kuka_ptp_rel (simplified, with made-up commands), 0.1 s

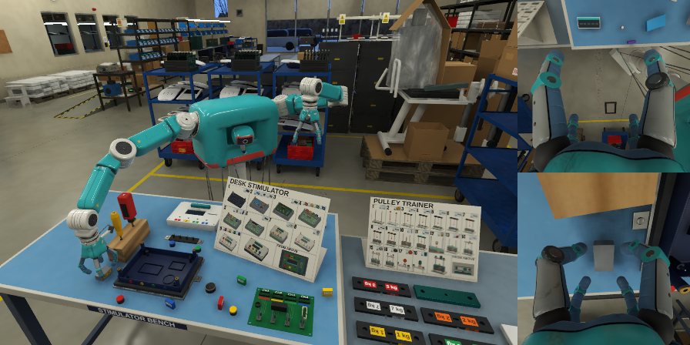R joints 50 80 -90 42 -55 62 147, 361 -737 36, -1 1 -100, 100 -5 -1, 64, tips 0 -39 123, 39 0 123, 0 39 123, -39 0 123. L joints 94 50 -57 101 -73 107 -16, 416 154 369, 0 0 -100, 0 -100 0, 126, tips 0 73 123, 73 0 123, 0 -73 123, -73 0 123. Torso joints 562. Base. Camera 1322 -617 800, -77 44 -45, 51 86 -2

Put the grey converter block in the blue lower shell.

R: PTP_REL {A1 -0.52, A2 -1.40, A3 0.20, A4 -1.95, A5 0.37, A6 0.03, A7 -0.74}
R: GRIP(64.6)
L: PTP_REL {A1 -0.10, A2 0.11, A3 0.01, A4 0.12, A5 -0.02, A6 -0.03, A7 -0.03}
